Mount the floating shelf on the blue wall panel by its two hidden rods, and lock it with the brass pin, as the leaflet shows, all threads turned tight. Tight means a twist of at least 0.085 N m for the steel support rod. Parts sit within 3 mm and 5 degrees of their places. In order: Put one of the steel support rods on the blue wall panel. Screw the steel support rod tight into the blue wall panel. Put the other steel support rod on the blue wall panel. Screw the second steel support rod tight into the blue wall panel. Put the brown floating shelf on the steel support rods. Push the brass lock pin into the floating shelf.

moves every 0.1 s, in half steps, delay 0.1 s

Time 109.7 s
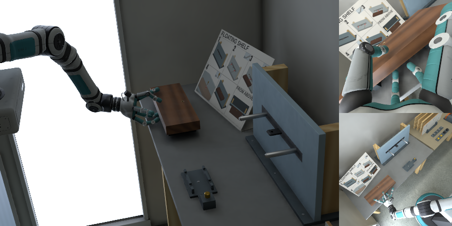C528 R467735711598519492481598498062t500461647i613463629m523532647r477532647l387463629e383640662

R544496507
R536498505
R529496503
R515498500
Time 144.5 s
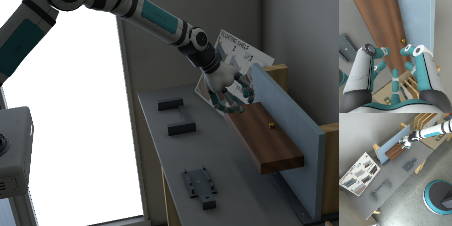C528 R535676596552585511545484412050t500467646i531490646m519527646r481527646l469490646e429567544

hold
hold
hold
hold
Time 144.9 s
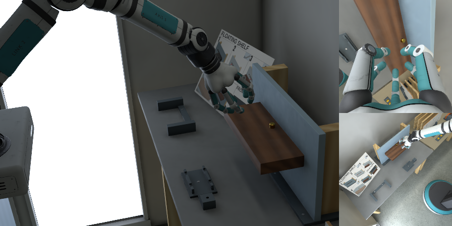C528 R535676595552585511545484412050t500467646i531490646m519527646r481527646l469490646e429567544

hold
hold
hold
hold
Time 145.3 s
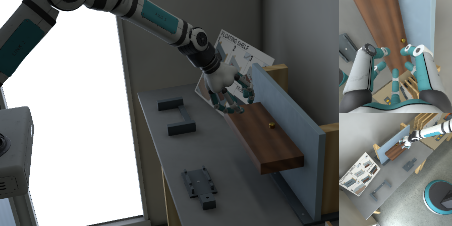C528 R535676595552585511545484412050t500467646i531490646m519527646r481527646l469490646e429567544

hold
hold
hold
hold
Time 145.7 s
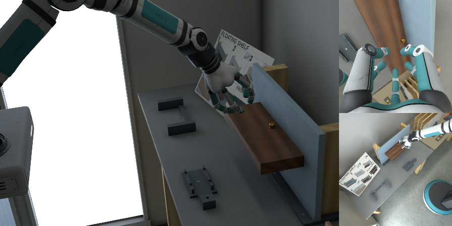C528 R535676595552585511545484412050t500467646i531490646m519527646r481527646l469490646e429567544

done
